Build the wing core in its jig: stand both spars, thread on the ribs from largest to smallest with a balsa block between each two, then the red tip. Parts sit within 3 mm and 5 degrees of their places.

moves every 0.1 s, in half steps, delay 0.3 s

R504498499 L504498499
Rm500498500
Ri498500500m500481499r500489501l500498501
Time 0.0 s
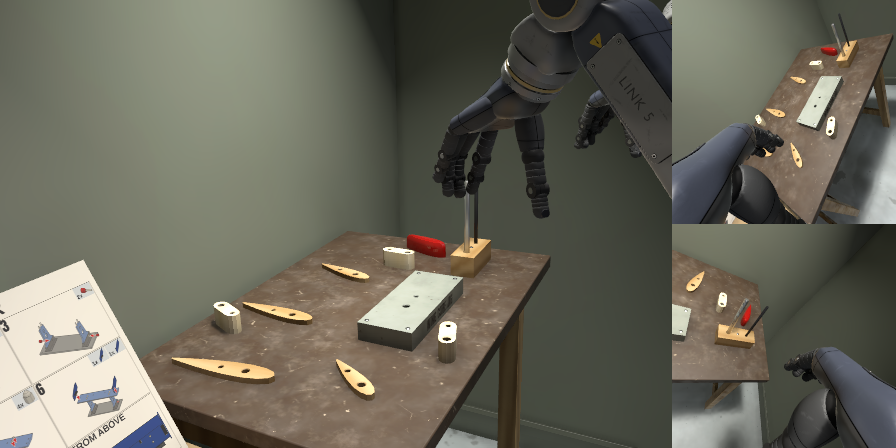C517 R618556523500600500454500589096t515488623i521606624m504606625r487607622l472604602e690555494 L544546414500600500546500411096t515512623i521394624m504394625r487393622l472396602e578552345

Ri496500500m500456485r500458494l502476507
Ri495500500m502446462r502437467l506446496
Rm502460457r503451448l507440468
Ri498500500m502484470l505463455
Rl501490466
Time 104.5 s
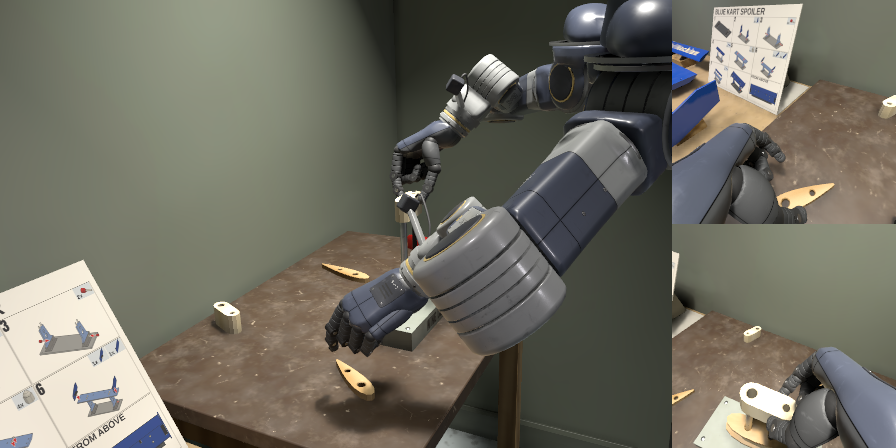C517 R528570508481592465412500548012t515526624i515562625m507543569r490540561l479538555e587541585 L501606449478586545590500544037t515489624i515418625m507457574r490460566l479461560e529548362

R504558499e524526497
R502562500e526530497
R502560500e525530495
R502554500e523524495
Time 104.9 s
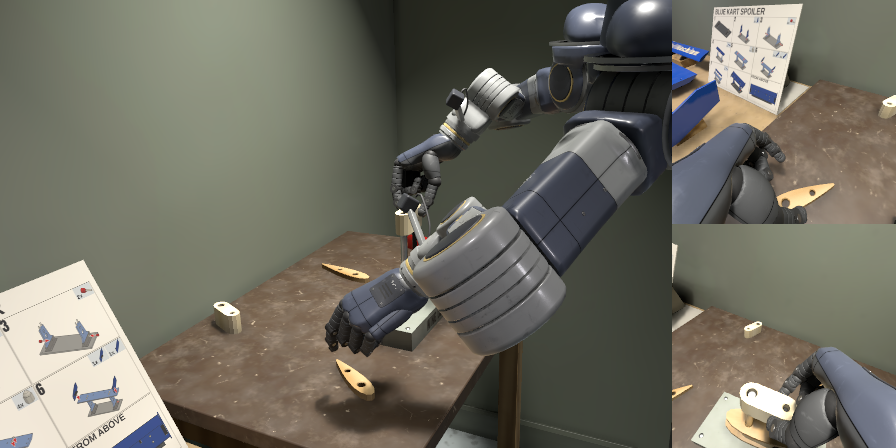C517 R528577508481592465412501548012t515526624i515562625m507543569r490540561l479538555e590545585 L501606449478586545590500544037t515489624i515418625m507457574r490460566l479461560e529548362

R502548500500502500500e517522494
R502534500e509516496
R502520500e506508499
R502508500e502502502
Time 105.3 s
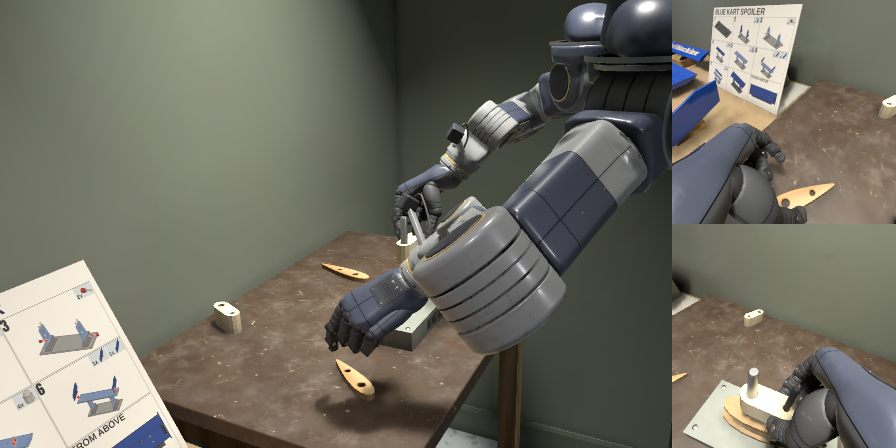C517 R528590508481592465412500548012t515526624i515562625m507543569r490540561l479538555e596551584 L501606449478586545590500544037t515489624i515418625m507457574r490460566l479461560e529548362

hold
R502500500
hold
Rt501513497i502487496l500499500
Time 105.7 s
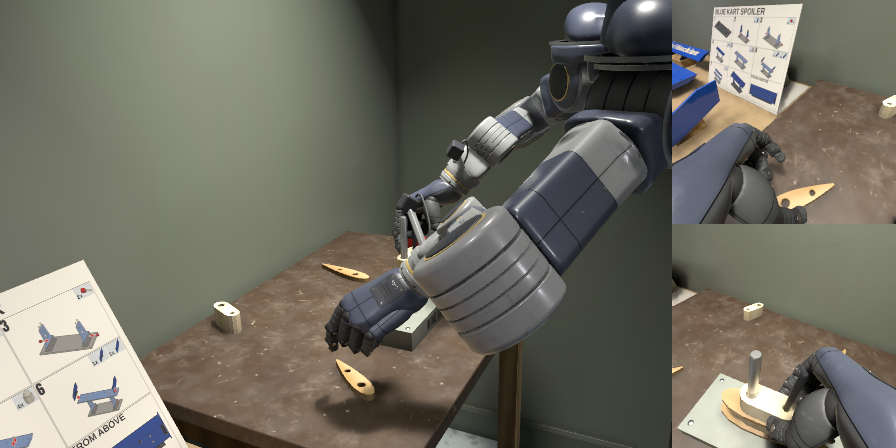C517 R528596508481591465413500549012t515526624i515562625m507543569r490540561l479538555e597554583 L501606449478586545590500544037t515489624i515418625m507457574r490460566l479461560e529548362

Rt501504499i501496499l500499500
R502498500t500499500i500501500l500501500
Rt500498500i500502500l500501500
Rt500497500i500503500
Rt500496500i500504500
Rt500494500i500509500m500500502r500500502l501500502
Rt500497500l500500503
R502500500t500500501m500500502r500500502
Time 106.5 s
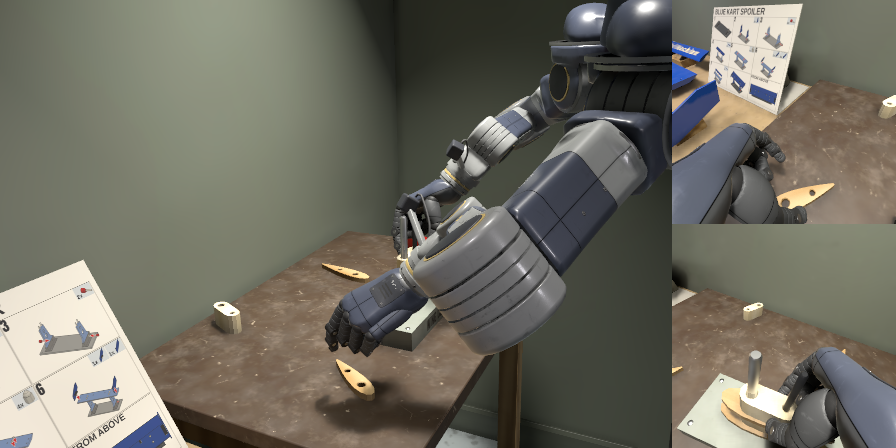C517 R528596508481592465413501549017t515522624i515565625m507543569r490540561l479539555e597554583 L501606449478586545590500544037t515489624i515418625m507457574r490460566l479461560e529548362

R503496504t500498500i500505500m500500504r500500502l500500503
R509484512t500492500i500509500r500500502
R515468523r500500502
R519450541500496500500t500495500
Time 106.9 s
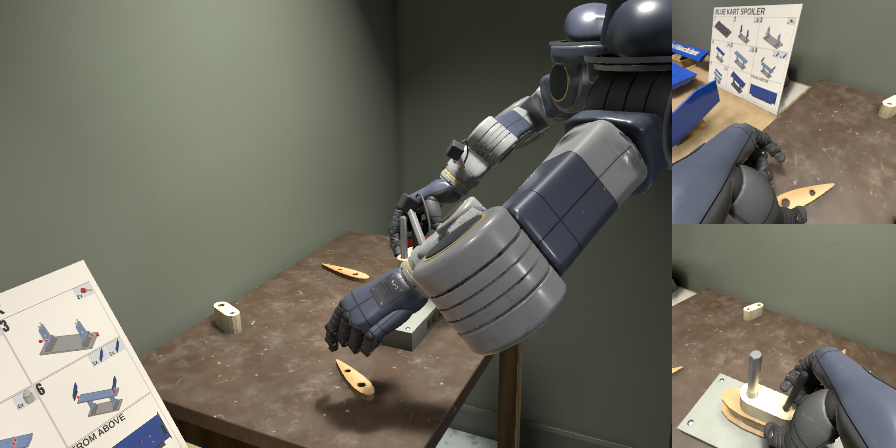C517 R528596508481592465413501549024t515519625i515574625m507543571r490540564l478539558e597554583 L501606449478586545590500544037t515489624i515418625m507457574r490460566l479461560e529548362

R516446556500488500500
R494466560500472500500
R470488561500458500500e556394503
R456498562500454500500e520402500
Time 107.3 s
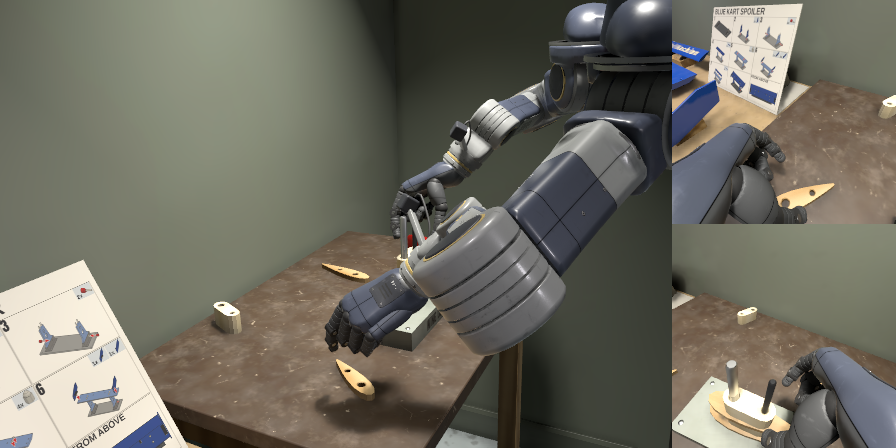C517 R531588515482592464412501547036t515511624i515582625m507543574r490540566l479538559e605546586 L501606449478586545590500544037t515489624i515418625m507457574r490460566l479461560e529548362

R454506555498458502500e490426500
R457516548500462502500e472468502
R458520545500464502500e478534505
R457522548500460502500e476596503
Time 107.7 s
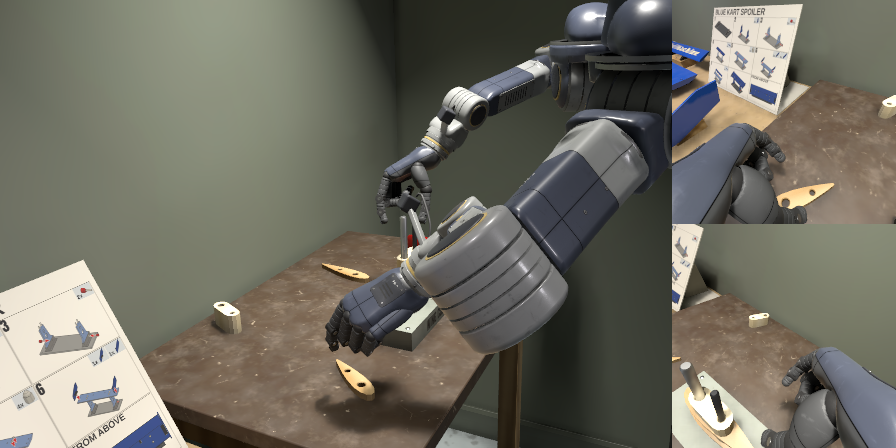C517 R525585528494592461402501519036t515511624i515582625m507543574r490540566l479538559e618524588 L501606449478586545590500544037t515489624i515418625m507457574r490460566l479461560e529548362

R452532555500450502500e460634494
R447542560500444502500e432622486
R447546558502446500500
R446542556502448502500
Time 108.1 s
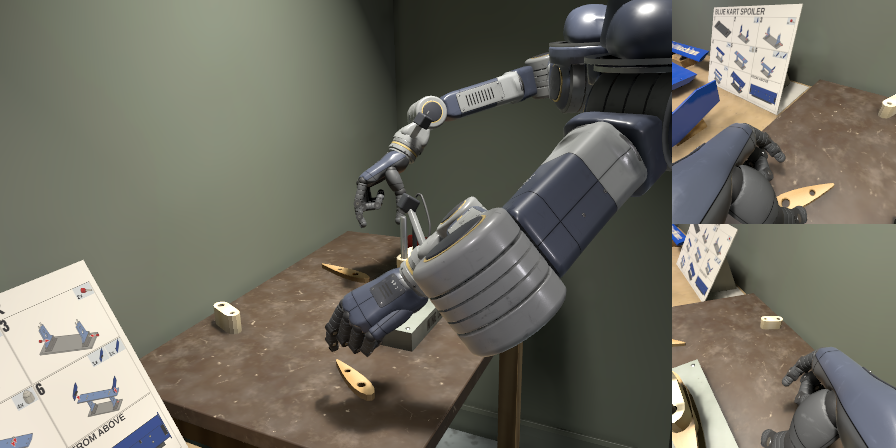C517 R515590539505592461401500489036t515511624i515582625m507543574r490540566l479538559e613529588 L502606449478586545590500544037t515489624i515418625m507457574r490460566l479461560e529549362

R449540551502452502500
R458544545502458502500
R464546542502462502500
R472546534502470502500
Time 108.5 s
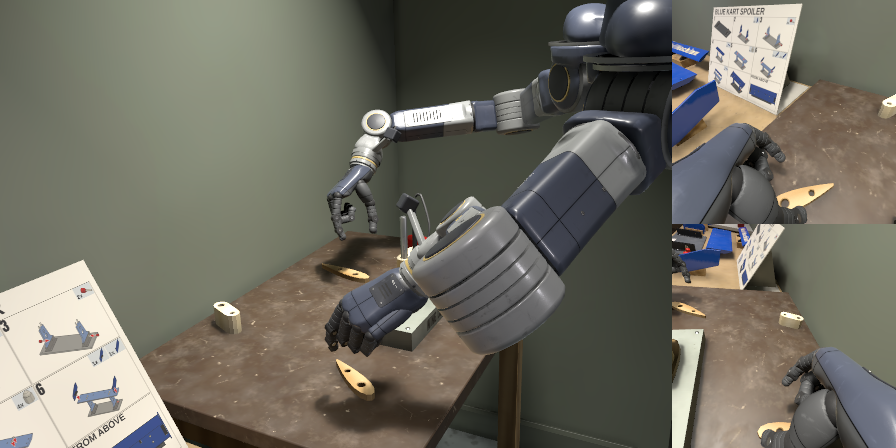C517 R503600552520592465413500450036t515511624i515582625m507543574r490540566l479538559e595548585 L501606449478586545590500544037t515489624i515418625m507457574r490460566l479461560e529549362

R484544520502482502500
R496532509
R501514504502498500500
hold
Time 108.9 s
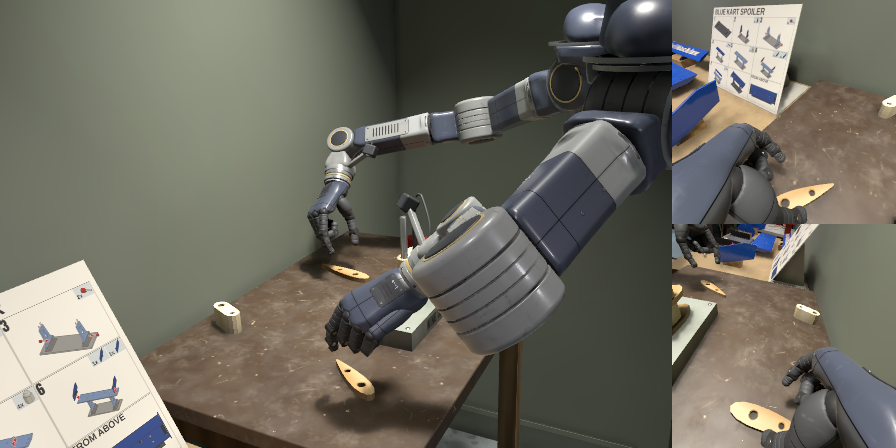C517 R496610560527592471429499430036t515511624i515582625m507543574r490540566l479538559e573550577 L501606449478586545590500544037t515489624i515418625m507457574r490460566l479461560e529548362

hold
hold
hold
R502520500t500506500i500496500
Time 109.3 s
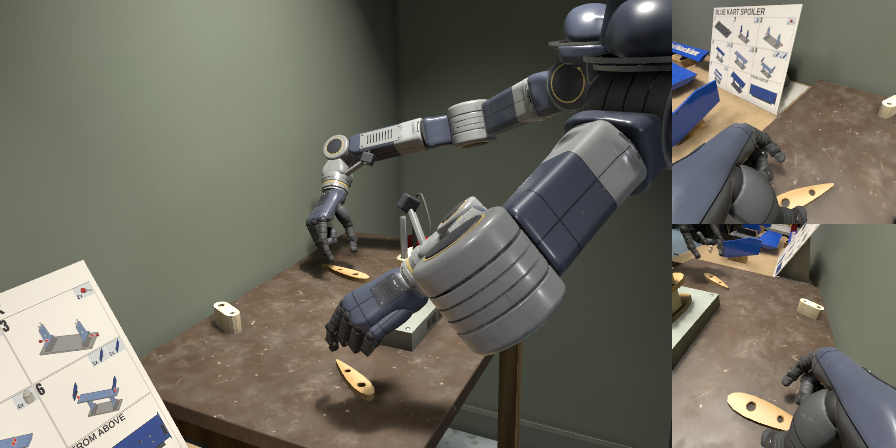C517 R496613561528592473430500428036t515511624i515582625m507543574r490540566l479538559e569551575 L502606449478586545590500544037t515489624i515418625m507457574r490460566l479461560e529548362

R502542500i500495500
R500546498t500506500i500495500e482512481
R500534498t500504500i500495500e482510483
R502518500t500503500i500495500e489506488
Rt500503500i500495500e497502495
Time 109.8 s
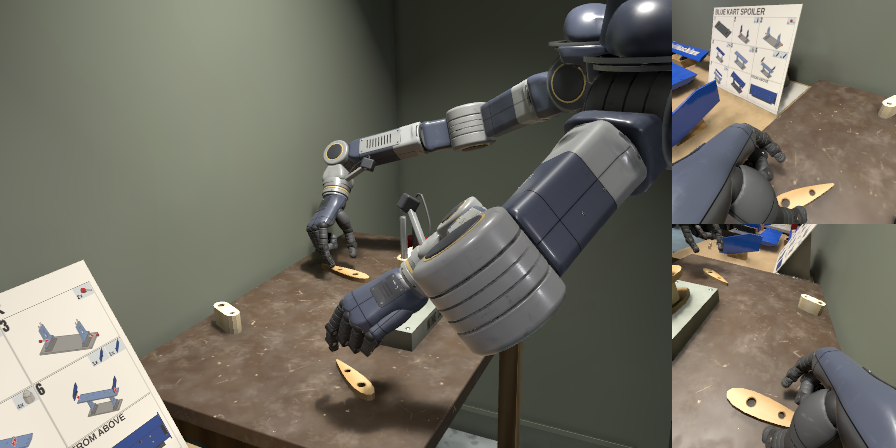C517 R496618561528592473430500428031t515515624i515579626m507543574r490540566l479538559e568553573 L502606449478586545590500544037t515489624i515418625m507457574r490460566l479461560e529548362

Rt500504500i500495500
Rt500504500i500495500
Rt500504500i500495500
R502500498t500505500i500495500
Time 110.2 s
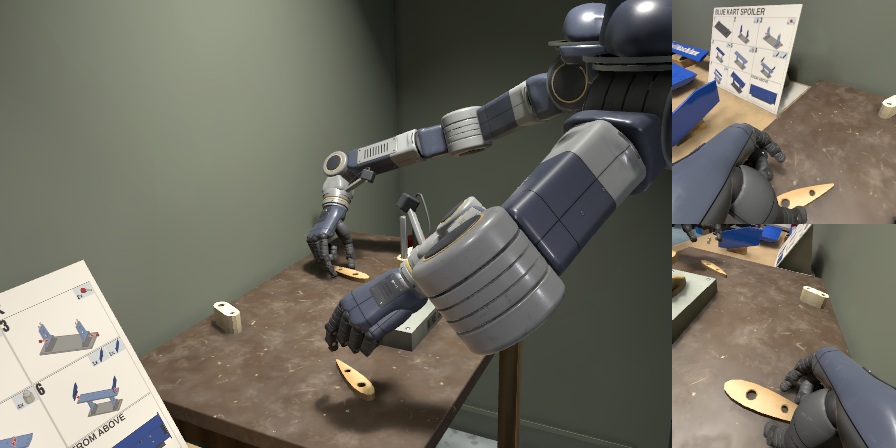C517 R495623561528592473430500428024t515519624i515573626m507543574r490540566l479538559e566554571 L501606449478586545590500544037t515489624i515418625m507457574r490460566l479461560e529548362

Rt499505500i499495500
Rt499505500i500495500
Rt499505500i500494500
Rt499502499i500498499
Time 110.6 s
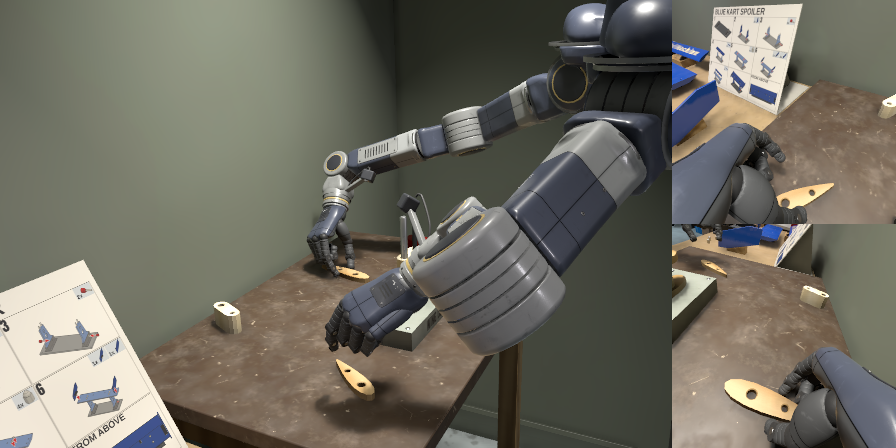C517 R495623561528592473430500428017t516522625i516567626m507543574r490540566l479538559e566554571 L501606449478586545590500544037t515489624i515418625m507457574r490460566l479461560e529549362

Rt500508498i501493498m499500499r500500499l500501499
Rt500514496i502487496m500500497r500500497l501501498
Rt500516496i502486496l501500497
Rt501517496i503485495m500500497r500500497l501500497
Rm500500497l501499498
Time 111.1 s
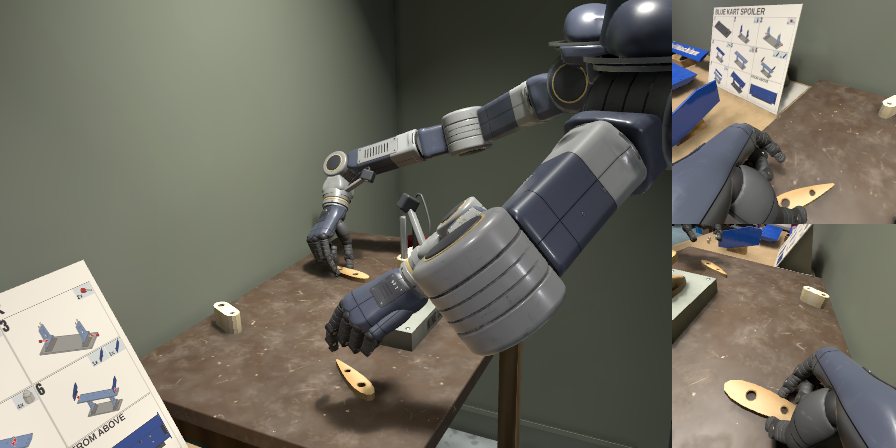C517 R495623561528592473430500428013t516525625i515563626m506543574r490540566l479539559e566554571 L501606449478586545590500544037t515489624i515418625m507457574r490460566l479461560e529549362

Rr500500498l501499498
hold
hold
hold
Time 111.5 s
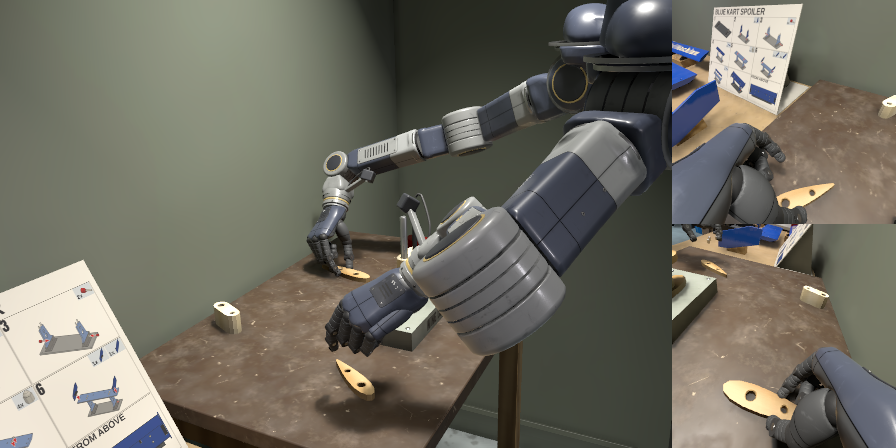C517 R495623561528592473430500428012t516526624i516562626m507544569r490540562l479539556e566554571 L501606449478586545590500544037t515489624i515418625m507457574r490460566l479461560e529549362

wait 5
R502480500
R502460500
R502452500
R504456497
R502470498
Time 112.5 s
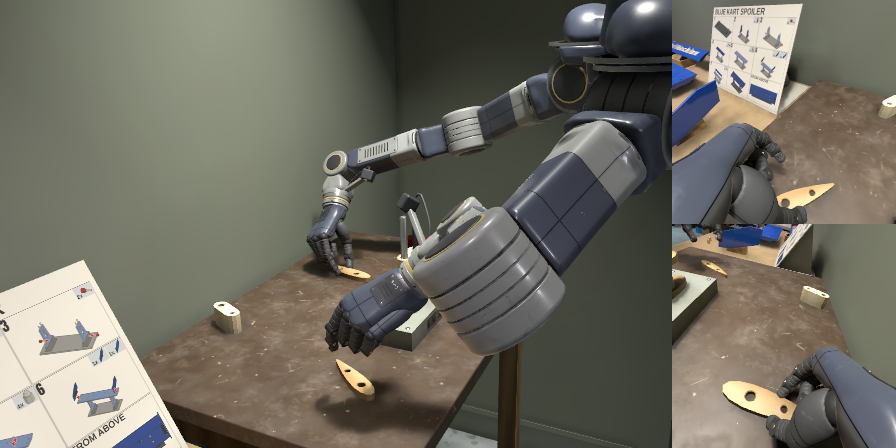C517 R495621561528592473430500428011t516526624i516562626m507544569r491540561l480538555e566554572 L501606449478586545590500544037t515489624i515418625m507457574r490460566l479461560e529549362

hold
hold
hold
R504494499e498488500 L502494498
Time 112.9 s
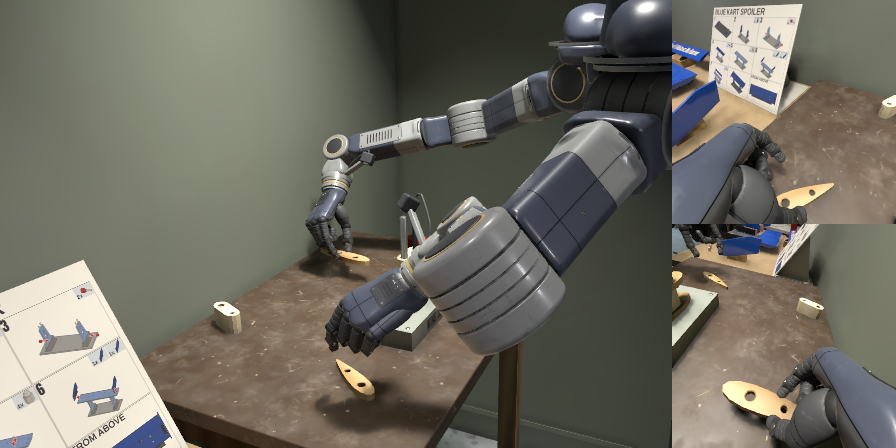C517 R495613561528592473430500428011t516526624i516562626m507544569r491540561l480538555e569551575 L502606449478586545590500544037t515489624i515418625m507457574r490460566l479461560e529549362

R504482499e498476500 L502482498e498482502
R502464500e498466500 L502466500e498470502
R502452498e500462500 L502454500e498464500
R504456499e500462500 L502454500e500464500
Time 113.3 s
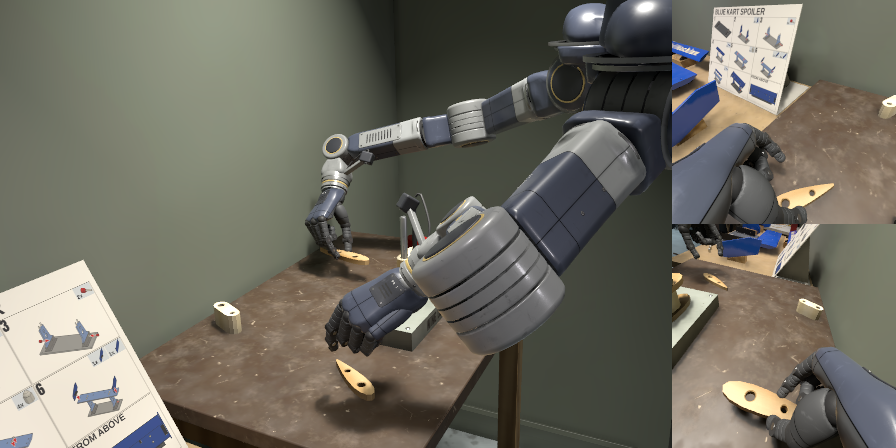C517 R495612561528592473430500428011t516526624i516562626m507544569r491540561l480538555e569548575 L501605449478586545590500544037t515489624i515418625m507457574r490460566l479461560e529547362

R502462500e497464496 L502462500e500464502
R502464498e495464495 L502466500e498464502
R502466498e495464497 L502468498e498464502
R502476498e495470495 L504476497e500470502
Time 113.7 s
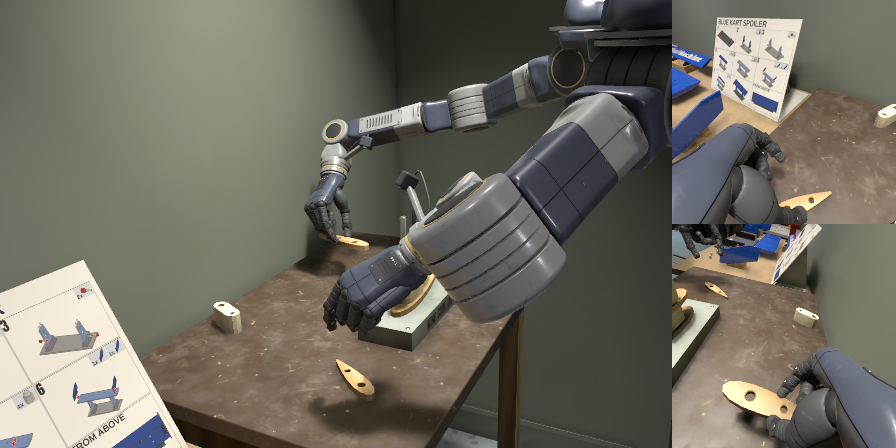C517 R495604561528592473430500428011t516526624i516562626m507544569r491540561l480538555e569542576 L501596449478586545590500544037t515489624i515418625m507457574r490460566l479461560e529541362

Re494484493 Le500482502
L502498500
hold
R502496500
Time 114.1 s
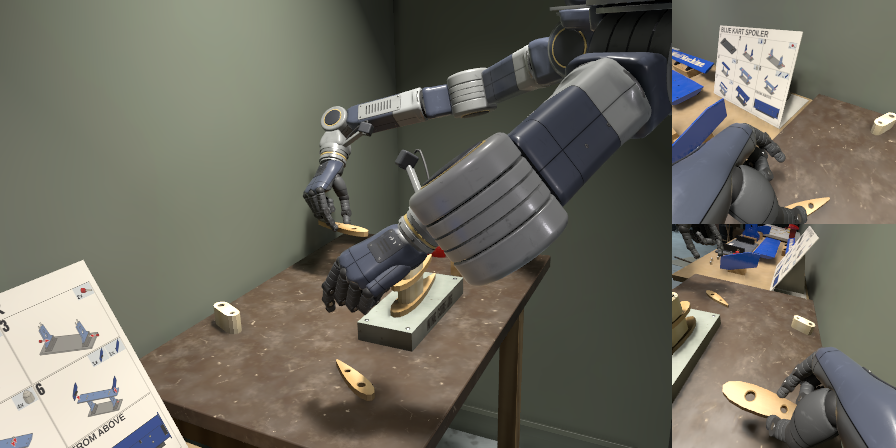C517 R495597561528592473430500428011t516526624i516562626m507544569r491540561l480538555e569534575 L502590449478586545590500544037t515489624i515418625m507457574r490460566l479461560e529532362

hold
R507492492500506500500
R518480478500516500500
R529468461500528500500
